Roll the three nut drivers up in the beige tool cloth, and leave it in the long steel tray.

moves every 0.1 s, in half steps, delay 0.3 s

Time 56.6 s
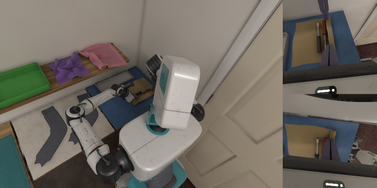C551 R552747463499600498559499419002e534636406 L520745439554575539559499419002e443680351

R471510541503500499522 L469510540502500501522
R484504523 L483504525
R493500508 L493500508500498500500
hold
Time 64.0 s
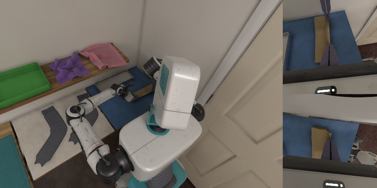C551 R556749457498600499559500419002e531637403 L523747434554574540559500419002e442678350

L500498500
hold
hold
R500498500
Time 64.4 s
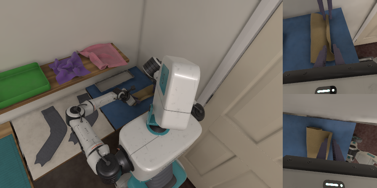C551 R557751455498600499559500419024e531638403 L524749433554574540559500419024e441679350

hold
hold
hold
R498476520502500497524e505486496 L484476507499500502524
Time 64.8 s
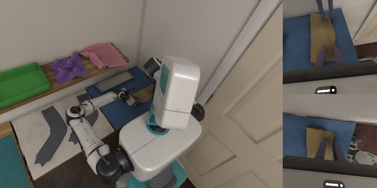C551 R557751455498600499559500419024e531638403 L524749433554574540559500419024e441679350

R492454544507500492540e507480492 L463456515497500505540
R487464572512500488540e497506501 L437464528494500506540
R482488585511500486540e488536512 L426490535493500508540
R486500559507500488500e491530511 L450502526495500504540
Re496510502 L486502508499500502530
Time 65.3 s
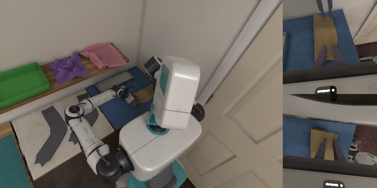C551 R556744464503600503559501419055e532636403 L517742436552577538559500419024e440676350

R501498503
hold
R500502500 L499500502
hold
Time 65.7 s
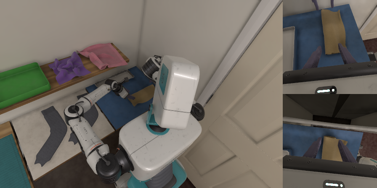C551 R554744472509599506559500419074e531640404 L511743439550579536559500419074e441677350

hold
hold
R500518500 L501518498
R500536500 L500538496
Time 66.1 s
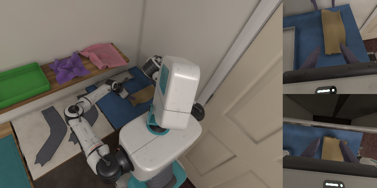C551 R554744472509599506559500419073e531640404 L510743439550579536559500419074e441677350

R498544499 L500546496
R498540499502500501474 L500540496500500500474
R502526497 L503524495
R506508494500500500460 L504508493500500500460
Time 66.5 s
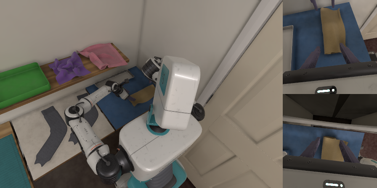C551 R554749472509599506559500419073e530644406 L510748439550579536559500419074e441680350

R505500491500500500460 L505500491500500500460
R504500493500500500460 L504500493500500500490
R503500495500500500490 L503500495500500500490
R504500498500500500492 L502500497500500500490
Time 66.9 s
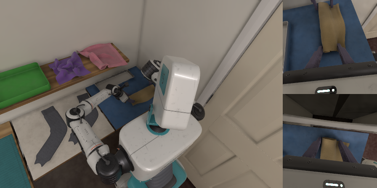C551 R555754471508599507559500419044e530645406 L511752437550579536559500419034e441681349

R501498498500500500492 L502500497500500500490
R501500498500500500491 L504500498500500500490
R501500498500500500490 L503500499500500500491
R500500500500500500495 L500500500500500500490
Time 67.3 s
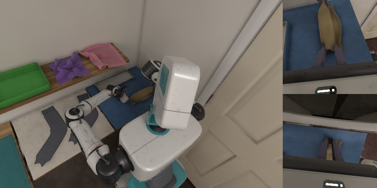C551 R556754470508599507559501419024e530645406 L512752436550579537559500419028e440681349

R500500500500500500493 L500500500500500500490
R500500500500500500493 L500500500500500500490
R500500500500500500494
hold
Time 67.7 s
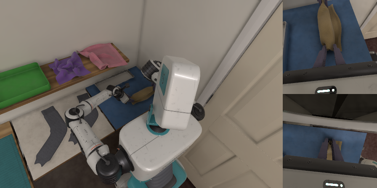C551 R556754469508599507559501419011e530644406 L512752436550579537559500419025e440681349

hold
L500500500500500500492
L500500500500500500492
hold
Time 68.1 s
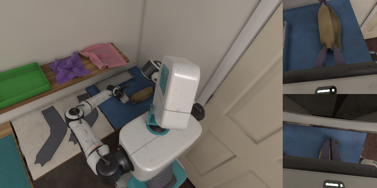C551 R556754469508599507559501419004e530644406 L512752436550579537559500419015e440681349

hold
hold
hold
hold
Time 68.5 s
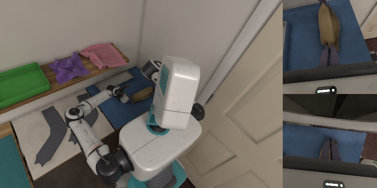C551 R556754469508599507559501419004e530645406 L512752436550579537559500419006e440681349

R502468501e506478494 L498468499
R500436504501500503500e508460486 L493436500502500501500
R479430511508498514500e515448483 L473430507515496507500
R454446519514496527500e525444489 L448446518529492510500
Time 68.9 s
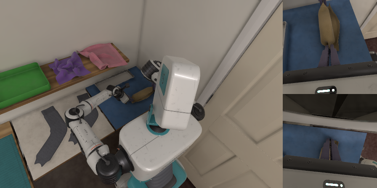C551 R556753469508599506559500419004e530643405 L512752436550579536559500419007e440680349

R427464529518494536500e536446498 L424464526538488514500
R409478534519494542500 L408476533543486514500
R403486537516494535500 L404484536535490512500
R401488536512496526500e498506503 L403488537525494508495
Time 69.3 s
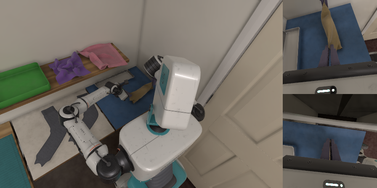C551 R549740473494599514560515421004e535631403 L504738439544575550562515423006e433670343

R399490537511496521500e479524499 L400492538519494507500
R399490537510496518500e483524501 L401492536517494506500
R421494530508498514500 L421494530515496507500
R463498515 L460498516
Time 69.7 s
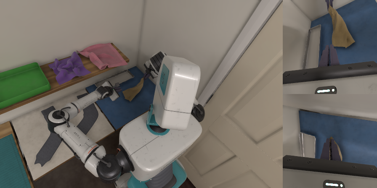C551 R525736482469592526556539427004e536631404 L480735448533562571565539435000e426671335

hold
hold
R500500500 L500500500
hold
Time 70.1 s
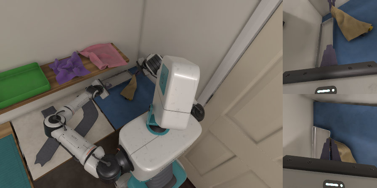C551 R515736486464589528554545429004e535634405 L470734452531558575565545439000e425674333

R505502499498496496500 L505500496499498497510
R519510495493484489500 L523504481493492491507
R533516492487474483500 L540508468487488487509
R541520490485470479500e501534526 L548508463485484486500
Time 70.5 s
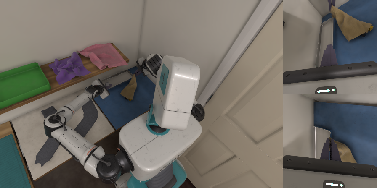C551 R515736486464589528555545429004e535634405 L470734452530558575565545439000e425673333

R544518489483468478500e497542524 L545506464486484485500
R539518489483468478500 L543508463486484485503
R535522493485470479500 L545510464484484484506
R523528500488474481500e503550525 L548510463484484484500
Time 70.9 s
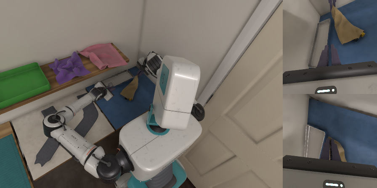C551 R522739484472595513573530438004e535641410 L479735445529562573574533442008e424673332

R510532506492480486500e499558525 L548510463486484485504
R499532513493488491500e500560519 L548508463486486485500
R491530515496492495500e505554519 L546508462486486485503
R488532516498492496500 L546510462484484484500
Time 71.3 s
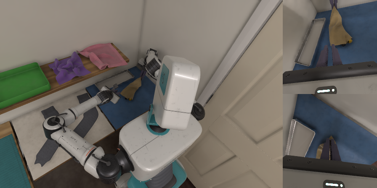C551 R528744483485599497588512453004e536652416 L488737437528567569584518449018e425677332

R489526514498494496500 L540508468487486487500
R495514509 L524504484492494493500
hold
L500498500
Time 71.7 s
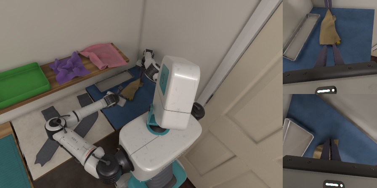C551 R527751487490599493591506459004e539663420 L498739429528571565591503458021e426681333

L500498500500500500500
L500500500
hold
hold
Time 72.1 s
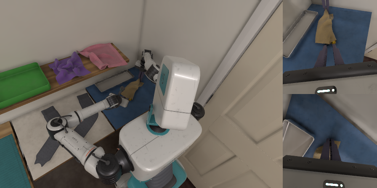C551 R526752487490599492591506459004e539663421 L500739428528572564592500460021e426681334

Re491516495
Re485532491
Re484538488
Re486536492
Re492538493 Le501492503
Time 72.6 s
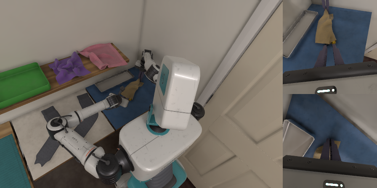C551 R526752487491599492591506459004e537666420 L500739428528572564592500460021e426681334

Re496538495
Re497536493
R500502500e500540496
Re504540498
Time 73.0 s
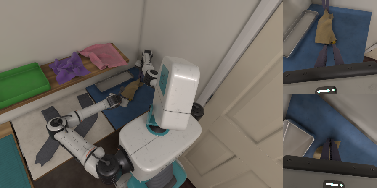C551 R526752487491599493591506459004e535674418 L500739428528572564592500460021e426679334

Re507536500
Re510538499
Re513538501
Re515538502
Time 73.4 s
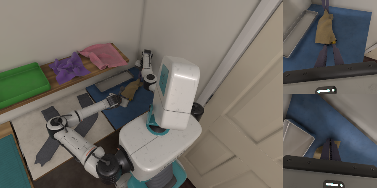C551 R526752487491599492591506460004e536683417 L500739428528572564592500460021e426680334

Re517534503
Re520534505
Re523532504
Re524528507
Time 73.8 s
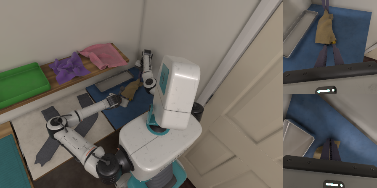C551 R526752487491599493591505460004e539691418 L500739428528572564592500460021e426680334

Re527526509
Re529526510
Re529522510
Re531520511
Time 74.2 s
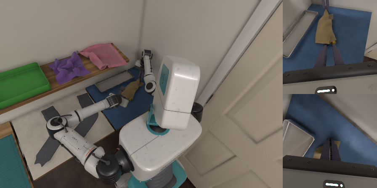C551 R526752487491599493591505459004e544697419 L500739428528572564592500460021e426680334

Re534518513
Re534514513
Re534510513
Re534508513
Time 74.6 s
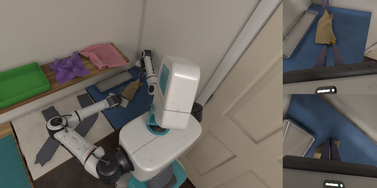C551 R526752487491599493591505460004e551702421 L500739428528572564592500460021e426680334

R506486494e532510510
R513462489e539510512
R514452492503502502500e570502528
R516470489500504500500e590494533
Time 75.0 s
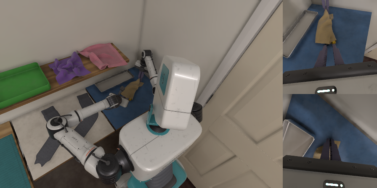C551 R526752487491599492591505459004e558704424 L500739428528572564592500460021e426680334

R517484482498504499500e571492526
R515484486498504499500e548494513
R518482485501508498500e548492513
R534486478503518495500e571496510
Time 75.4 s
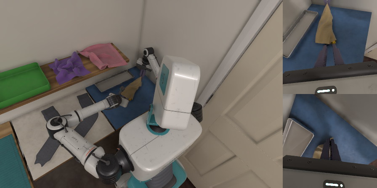C551 R530744484492599494590505458004e573704429 L500739428528572564592500460021e426680334

R548490470505528491500e582498507
R552494464505532491500e582496503
R501500503500502500500 L502500501
hold
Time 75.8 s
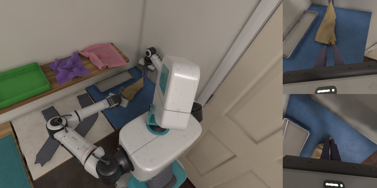C551 R535741480495600497586503449004e586704430 L500739428528572564592500460021e426680334

hold
hold
hold
hold
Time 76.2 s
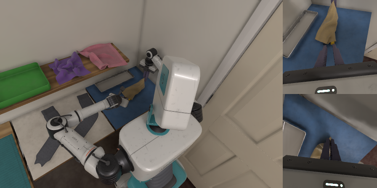C551 R535741479495600498585503448004e586704430 L500739427528572564592500460021e426680334

R497500501500498500500
R488498504502498501500
R473494510503496502500e472500497
R460488516508494502500e452502495
R449482519510494503500e440502492
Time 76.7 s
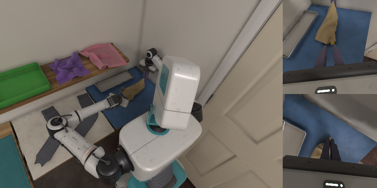C551 R534741480495600498586504449004e585703431 L500739428528572564592500460021e426680334

R444480523511494504500e431502487
R444480523514496504500e428502480
R449480523516498505500e429506474
R457482521517502506500e432512469
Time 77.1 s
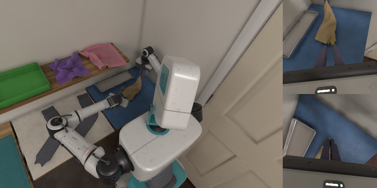C551 R524738484492600504588509453004e572704429 L500739428528572564592500460021e426680334

R470492519519506504500e439522461
R485502514519508504500e445530455
R498510508516510505500e450536447
R506520501516510505500e455540443
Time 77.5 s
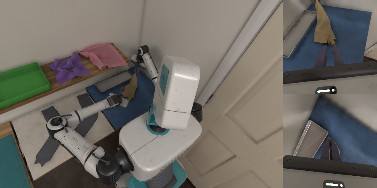C551 R514734489488598518586519453004e557706423 L500739428528572564592500460021e426680334

R512528496515510502500e460540439
R517530491512510500500e468536441
R518528490509508501500e474528450
R514520492507506500500e483520462
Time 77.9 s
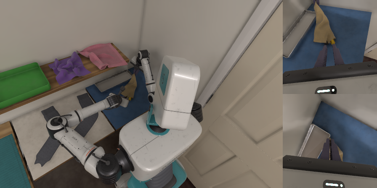C551 R516739488486595529582527450004e547714410 L500739428528572564592500460021e426680334

R508510495e491508480
R501504498
hold
hold
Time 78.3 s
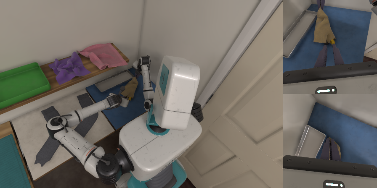C551 R518743487487593533580530448004e543719402 L500739428528572564592500460021e426680334

hold
hold
R507502504488500493500
R515504509475500483500
R519506511470500480500
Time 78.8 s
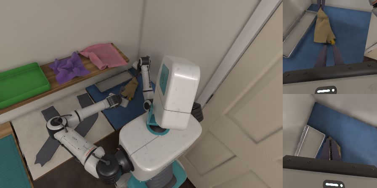C551 R518743487487593533580529448004e543719402 L500739428528572564592500460021e426680334

R520506510472500481500
R518504509471498483500
R518504509473498484500
R511504504483500490500
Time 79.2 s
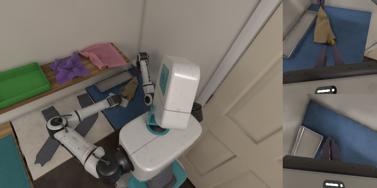C551 R521744489499599516582510444004e544706414 L500739428528572564592500460021e426680334

R504502500
hold
hold
hold
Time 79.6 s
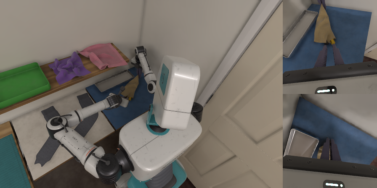C551 R524745490508600500583493445004e546694422 L500739428528572564592500460021e426680334

hold
R498502499
hold
hold
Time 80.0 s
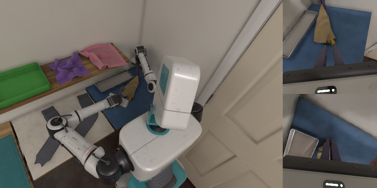C551 R524745490508600500583493445004e546694422 L500739428528572564592500460021e426680334

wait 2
Re484490492
Re473484486
Re472482485
R500498500501500498500e475482487
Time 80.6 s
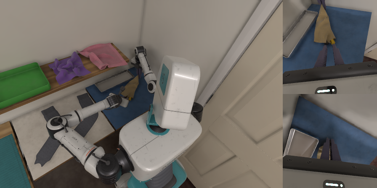C551 R524745490508600500583493444004e545693421 L500739428528572564592500460021e426680334

Re477480488
Re479476492
Re482476491
Re482474491
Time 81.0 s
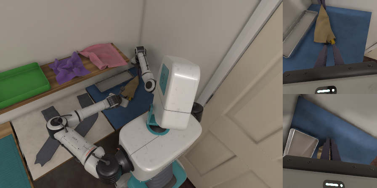C551 R524745490508600500583493444004e539689419 L500739428528572564592500460021e426680334

Re484474492
Re487474495
Re489470496
Re490468497
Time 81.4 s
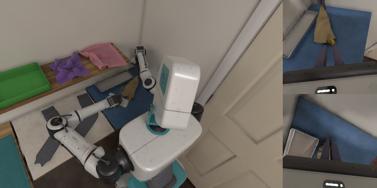C551 R524745490508600500583493444004e535684417 L500739428528572564592500460021e426680334

Re493466500
Re496470500
R500500500e497468501
Re499466502
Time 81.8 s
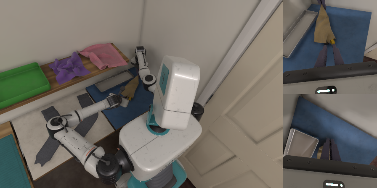C551 R524745490508600500583493444004e534677416 L500739428528572564592500460021e426680334

Re502468504 Le500502500
Re506470506 Le502502501
Re508470507
Re509470508
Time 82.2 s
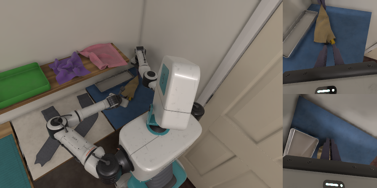C551 R524745490508600500583493445004e533670416 L500739428528572564592500460021e426680334

Re510470506
Re512472507
Re514476508
Re517476510
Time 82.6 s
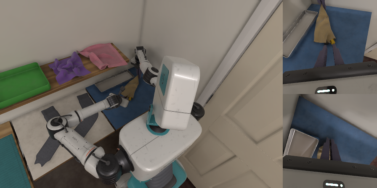C551 R524745490508600500583493445004e535663418 L500739428528572564592500460021e426680334

Re520478514
hold
R500500500
hold
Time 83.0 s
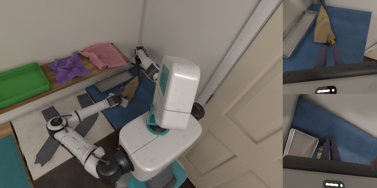C551 R524745490508600500583493444004e539658420 L500739428528572564592500460021e426680334

hold
hold
R529504482500506504500
R557506467499514509500e478448466
R569504459500518512500e476454462
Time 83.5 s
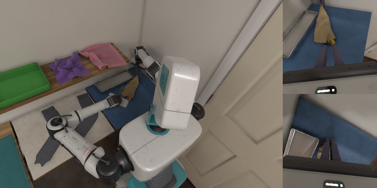C551 R524745490509600500583493444004e539658420 L500739428528572564592500460021e426680334

R568506461501518510500e481468470
R546504474500512507500e490482485
hold
hold
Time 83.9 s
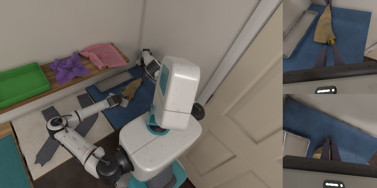C551 R537746482501600500576500435004e535648413 L500739428528572564592500460021e426680334

hold
hold
R524500479501510498500
R546500458502520497500
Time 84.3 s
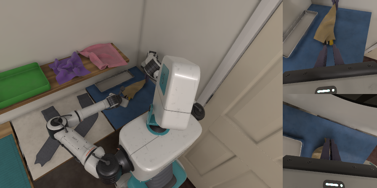C551 R539746481499600500575501434004e534647413 L500739428528572564592500460021e426680334

R552498447503524495500e486470468
R551500449503524495500
R553502450502522497500
R548500454502520497500e500472481
